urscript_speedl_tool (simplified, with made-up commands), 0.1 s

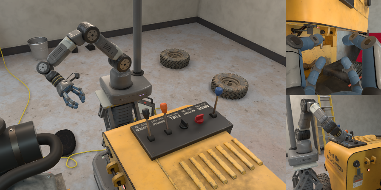R -291 706 932, 72 54 -43, -25 -38 -89, 46, tips 0 -31 123, 28 0 122, 0 28 122, -28 0 122. Camera 1870, 1 58 82, 100 -1 0

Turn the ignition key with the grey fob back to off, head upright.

speedl(in_tool([-0.081, 0.022, 0.086, 0.32, 0.05, -0.68]), a=5)
rq_move(150)
set_thumb([0.000, 0.000, 0.000])
set_index([0.000, 0.000, 0.000])
set_middle([0.000, 0.000, 0.000])
set_ring([0.000, 0.000, 0.000])
